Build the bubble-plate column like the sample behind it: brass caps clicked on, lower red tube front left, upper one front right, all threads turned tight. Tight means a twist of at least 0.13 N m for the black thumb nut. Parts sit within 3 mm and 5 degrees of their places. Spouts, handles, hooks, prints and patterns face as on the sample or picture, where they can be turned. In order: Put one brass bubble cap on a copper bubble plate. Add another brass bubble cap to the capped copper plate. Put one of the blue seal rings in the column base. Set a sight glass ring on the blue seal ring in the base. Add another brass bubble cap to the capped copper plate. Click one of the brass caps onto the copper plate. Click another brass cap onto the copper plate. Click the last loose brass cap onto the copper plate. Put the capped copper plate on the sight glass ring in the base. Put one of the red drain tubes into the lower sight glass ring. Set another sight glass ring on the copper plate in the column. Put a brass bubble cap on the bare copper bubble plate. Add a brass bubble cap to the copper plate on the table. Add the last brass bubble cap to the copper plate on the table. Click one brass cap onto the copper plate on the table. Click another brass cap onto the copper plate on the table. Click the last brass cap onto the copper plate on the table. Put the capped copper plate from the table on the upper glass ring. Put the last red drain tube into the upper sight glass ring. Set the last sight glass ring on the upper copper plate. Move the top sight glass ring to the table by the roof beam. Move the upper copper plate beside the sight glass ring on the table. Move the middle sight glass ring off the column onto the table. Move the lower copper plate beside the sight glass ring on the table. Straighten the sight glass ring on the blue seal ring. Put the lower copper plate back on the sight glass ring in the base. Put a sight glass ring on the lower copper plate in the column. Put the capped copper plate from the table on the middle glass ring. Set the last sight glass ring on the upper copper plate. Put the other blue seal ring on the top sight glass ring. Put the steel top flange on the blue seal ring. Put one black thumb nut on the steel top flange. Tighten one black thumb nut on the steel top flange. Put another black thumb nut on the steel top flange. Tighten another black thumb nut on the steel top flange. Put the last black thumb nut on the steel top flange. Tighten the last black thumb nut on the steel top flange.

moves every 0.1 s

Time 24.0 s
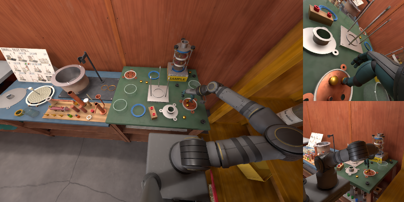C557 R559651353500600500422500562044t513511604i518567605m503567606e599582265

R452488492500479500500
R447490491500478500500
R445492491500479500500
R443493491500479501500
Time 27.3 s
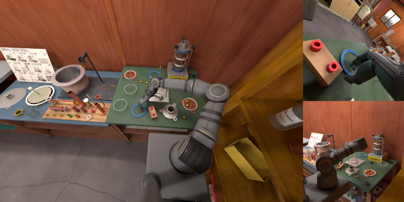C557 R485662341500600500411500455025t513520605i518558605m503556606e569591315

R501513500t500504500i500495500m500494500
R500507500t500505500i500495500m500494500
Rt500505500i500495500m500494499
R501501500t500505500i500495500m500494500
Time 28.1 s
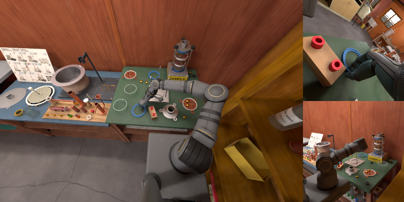C557 R484664341500600500411500455006t513527606i518547606m503545607e569592316

Rt499507499i500494500m500493499
Rt499503499i500493499m501493499
Ri499492498m501497499
R502501501t499508498i499495499m501495498
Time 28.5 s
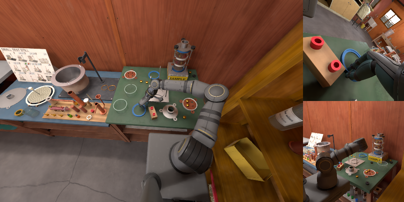C557 R484663341500600500411500455005t513526606i519544606m503543607e569592316

R502493501t500513497i499495498m500494497
R502481501
R501463500i499496499
R500449500t500512497
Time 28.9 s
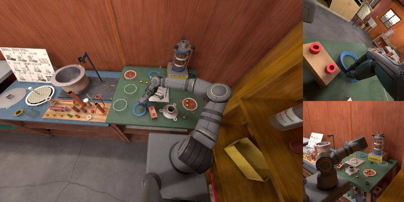C557 R484658341500600500411500455001t513528606i518541605m502542607e570589314

R500438500
R501433500500501500500i500495498
R502430500500503501500
R504430501499507501500
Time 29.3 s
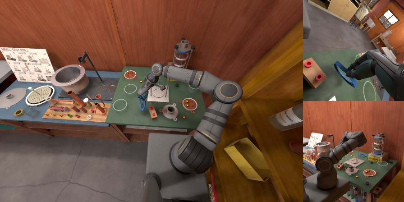C557 R485632341500600500410500457000t513530606i518543606m502542607e570580310

R508431502499510502500
R511432504499513502500
R516434506499516503500
R519436508499519503500
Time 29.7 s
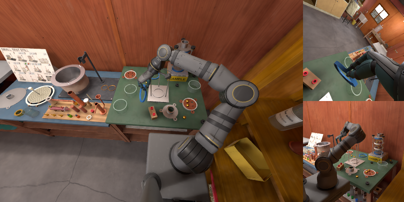C557 R489608342497600500404497473000t513530606i518543606m502542607e572571302

R522443509499522504500
R523449509499522504500
R523457511499523504500
R522462512499522504500
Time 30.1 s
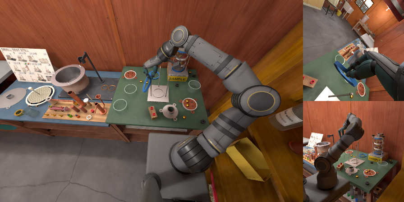C557 R496590346493600500400493500000t513530606i518543606m502542607e575565292

R521468513500523504500
R521472513501522504500
R520477513501523504500
R519480514501522504500
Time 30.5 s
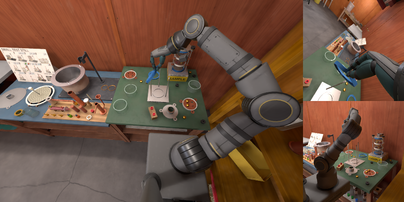C557 R503581351488599503405488528000t513530606i518543606m502542607e577561284

R518484514501522503500
R517487515502522503500e500493481
R516491515502523503500
R515494516502523504500
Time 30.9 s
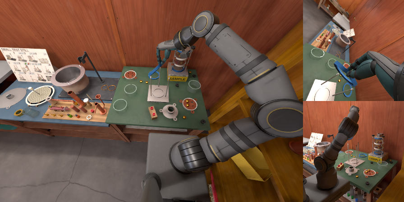C557 R509576356486599509416483552000t513530606i518543606m502542607e577558277

R513498516502523504500
R511501517503522503500
R509505517503523503500
R508508517504523502500
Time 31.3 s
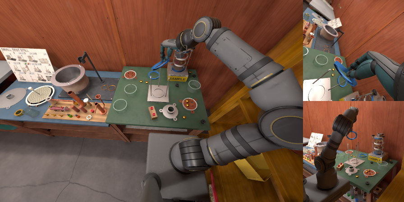C557 R512577361485598515432479570000t513530606i518543606m502542607e573554270

R506513517504523503500
R504518517504522502500
R502524517504522502500
R500530517504522501500
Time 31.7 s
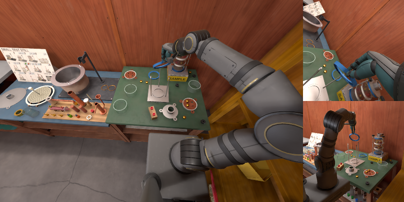C557 R514584368488596524458473587000t513530606i518543606m502542607e565549264

R498540517504522502500
R496548516504522501500
R496551514503518501500
R496548511503514500500
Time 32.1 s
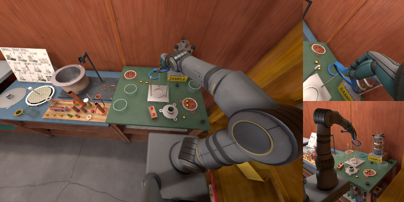C557 R513600374494595531480469593000t513530606i518543606m502542607e549544263

R497544508502510501500
R498540506502508501500
R498535504501506501500
R499532503
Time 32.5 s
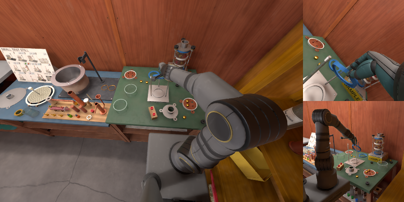C557 R512613376497594533489467594000t514530606i518543606m502542607e538544267

R498529503501503500500
R499532502501503500500
R499534502501503501500
R500532502501502501500
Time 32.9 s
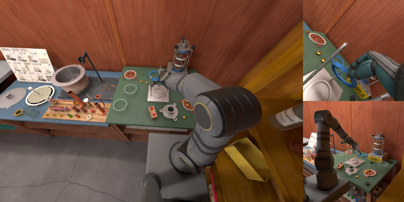C557 R511626376498594533492467594000t514530606i518543606m502542607e533545273

R500525501
R500514501
R500506500
hold
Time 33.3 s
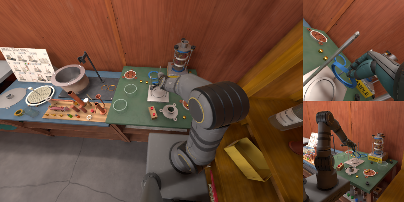C557 R511631376498594534493466594000t514530606i518543606m502542607e531547277

hold
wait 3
R501506499
R501512498
R501514498e502502509
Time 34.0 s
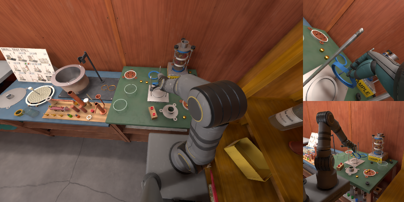C557 R511634376498594534493466594000t514530606i518543606m502542607e531547278

R501511498499500500500e504501508
R501510494496500500500e505500504
R500513489492500500500e502500501
R499516484490500500500e501500500
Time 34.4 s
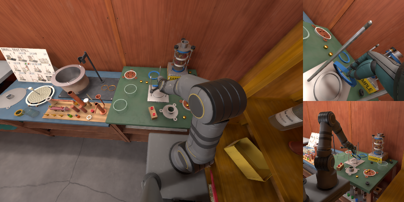C557 R511639373498596528493472596000t514530606i518543606m502542607e532547280

R499518483488500500500
R499519483487500499500
R499521485487500499500
R499522486487500499500
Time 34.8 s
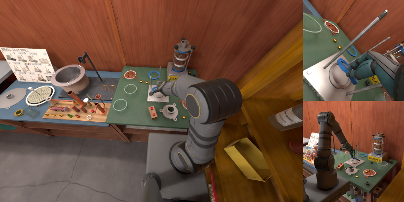C557 R511645367499599515493485599000t514530606i518543606m502542607e531548281

R499524488487500499500e476507505
R499523492489500499500e467510504
R499520495492500500500e463512503
R500517497495500500500e468512503
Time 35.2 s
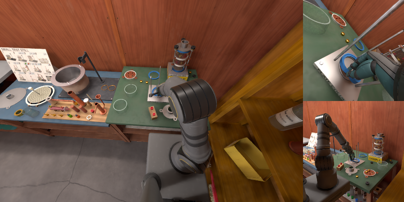C557 R510654363500600501493499600000t514530606i518543606m502542607e521550282

R501514498e476510503
R501508500e486507502
Re494503501
hold
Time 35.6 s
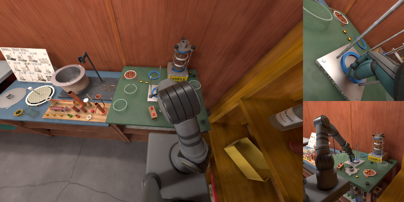C557 R510656363500600499493501600000t514530606i518543606m502542607e515553283

R501500500
hold
hold
hold
R501492503503500500500
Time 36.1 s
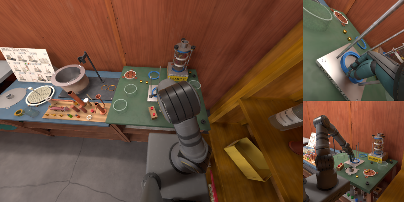C557 R510657363500600499493501600000t514530606i518543606m502542607e514553283

R501485506505500500500
R501476509508500501500
R502473510509500501500
R502471512510500501500
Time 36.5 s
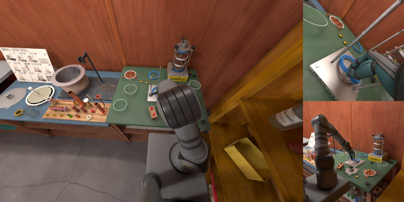C557 R510650366499600507493493599000t514530606i518543606m502542607e514552279

R502472513511500500500
R502472515512500500500
R502473517513500501500
R502474518513500501500
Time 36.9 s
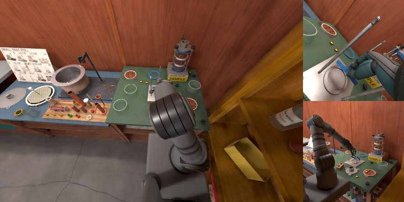C557 R511640371499598521493479597000t514530606i518543606m502542607e509553274

R502476517512500501500
R502480514509500501500
R502485510507500501500
R502492506
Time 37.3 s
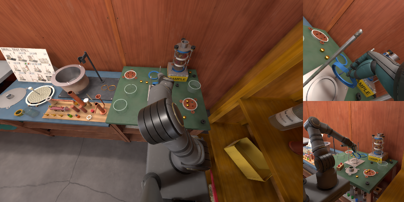C557 R511632377497594533493467594000t514530606i518543606m502542607e503556272

hold
hold
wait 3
R501499500
hold
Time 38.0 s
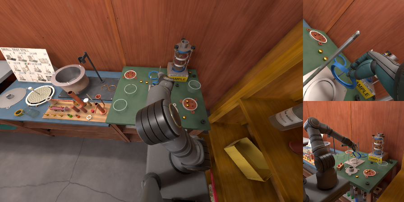C557 R511632377497594534493466594000t514530606i518543606m502542607e502556272

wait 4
R502500500
R502501500
hold
hold
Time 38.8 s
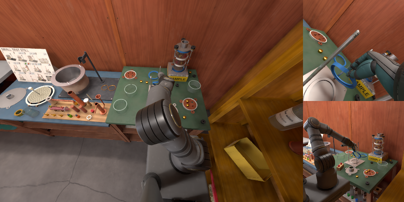C557 R511632377497594534493466594000t514530606i518543606m502542607e502557272

hold
R500504501
R500509502
R500512501e485512505
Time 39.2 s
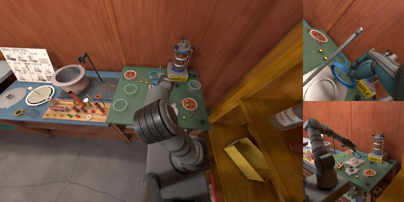C557 R511633377497594534493466594000t514530606i518543606m502542607e501558272

R500511499499500499500e490509503
R500512492495500499500e501499500
R500514486491500499500
R500516482489500500500
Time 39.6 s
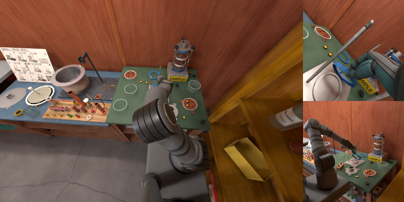C557 R511639374498596528493472596000t514530606i518543606m502542607e500558273

R499517482488500499500
R498519483487500499500
R499520485487500499500
R499520487488500499500
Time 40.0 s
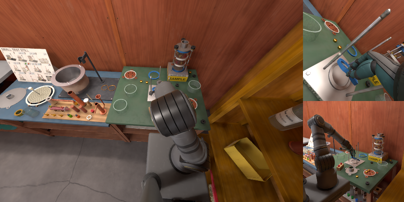C557 R510646368499599513493487599000t514530606i518543606m502542607e510553276

R500521489489500499500
R499518492491500500500e536493520
R500517494493500500500e529497519
R499517494494500501500
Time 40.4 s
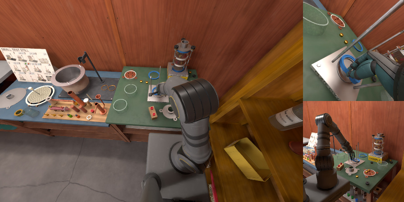C557 R510652365500600503493497600000t514530606i518543606m502542607e522550282

R500519494e488507508
R500514496498500500500e473509500
Re475507496
hold
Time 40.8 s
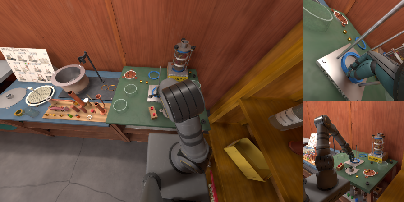C557 R510656363500600500493500600000t514530606i518543606m502542607e516553283

hold
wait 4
R499500500500501500500
R498500500
hold
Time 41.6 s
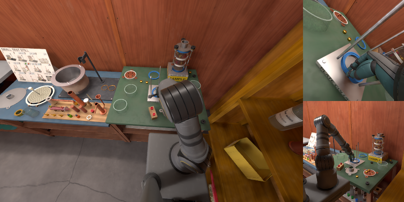C557 R509657363500600500494500600000t514530606i518543606m502542607e515553283

R500499500500501500500
hold
hold
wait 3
R500501500
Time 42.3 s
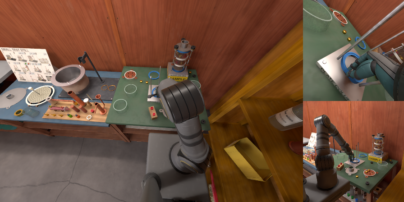C557 R509656363501600500494500600000t514530606i518543606m502542607e516553283

R500502499500501500500
hold
hold
hold
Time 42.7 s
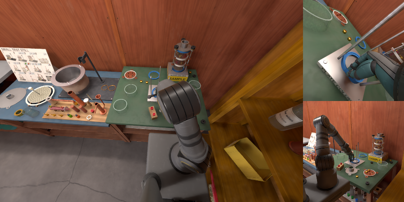C557 R509657363501600501495500600000t514530606i518543606m502542607e514553283

hold
Rt499505498i499499500m501500499
Rt499497499i500508500m501509499
Rt499492499i500514500m501517500
Rt499491499i500515499m501514499
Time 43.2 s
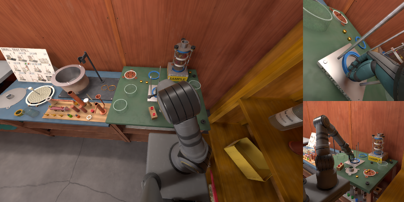C557 R509657363501600501495500600008t513528605i518548606m503549606e514553283

Ri500510500
Rt500497500
Ri500501500
hold
R501498499499500501500e518495504
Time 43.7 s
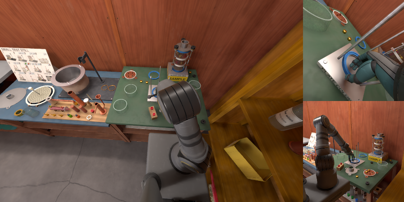C557 R509657363501600500495500600024t513521605i518558605m504558605e514553283

R501491500e534490505
R501483501500500500500e543487502
R501479501
R501483500
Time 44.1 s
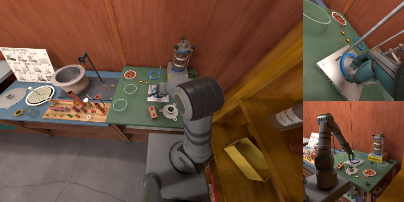C557 R509652363501600500495500600024t513521605i518558605m504558605e526550283

R500488500
hold
hold
hold
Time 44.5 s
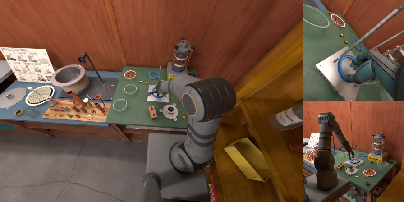C557 R509649363501600500495500600024t513521605i518558605m504558605e529548282

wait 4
R501491500t500495500i500505500m500505500
R501481500t500489500i500511500m500511500
R502465500500501501500t500484500i500515500m500515500
R504455500500501500500t500482500i500517500m500517500
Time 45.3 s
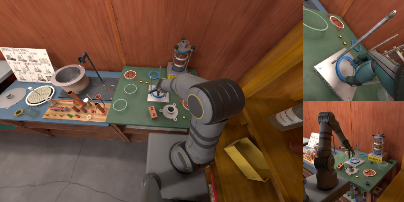C557 R509644363500600500496500600043t513512605i518567605m504567605e532547279

R508445501500503500500t500481500i500518500m500518500
R513443502500504500500t500481498i500518498m500518499
R522448504500505500500t500482495i500517495m500518496
R533458507499505500500t500483492i500517491m500517493
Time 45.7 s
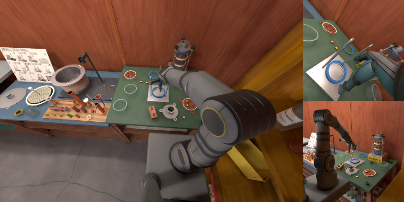C557 R513625363500600501500499600081t513489603i518590604m504589604e537544269

R545473511499505500500t500483490i500517489m500515491
R555486515500505500500t498487490i500513490m500514490
R560499517500503500500t499492493
R562507519500502500500t501496496
